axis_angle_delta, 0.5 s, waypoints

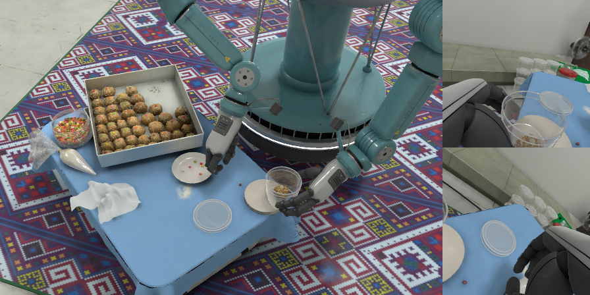R 419 -143 55, 0 0 -100, 94 -34 0, 2, tips 18 35 106, 18 59 107, 6 43 74. L 435 16 40, -3 -79 -61, -100 4 0, 68, tips 15 -6 124, 21 -90 125, 4 -88 125. Camera 1102 39 851, -67 -18 -72, -28 96 2

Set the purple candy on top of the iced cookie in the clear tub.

right rotation: 0.91 -0.39 -0.11 0.1; gripper: 0.2; thumb: 0.0 0.0 0.0; index: 0.0 0.0 0.0; middle: 0.0 0.1 0.0
left position: 0.0 0.0 0.0; gripper: 5.3; thumb: 0.0 -0.7 0.0; index: 0.0 0.6 0.0; middle: 0.0 0.1 0.0
